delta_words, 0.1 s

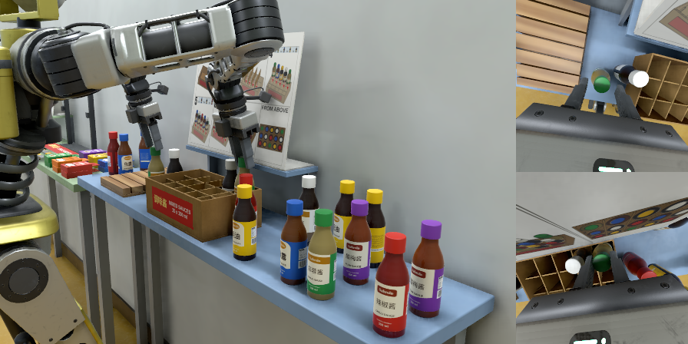R -31 230 1090, 20 97 16, 62 0 -79, 29. L -293 230 1325, 20 97 16, 62 0 -79, 50. Base. Camera 390, 0 23 97, 100 0 0

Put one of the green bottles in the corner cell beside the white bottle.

R down 11 tipaway 0 close 29 L right 4 down 15 away 2 tipaway 0 B500500500
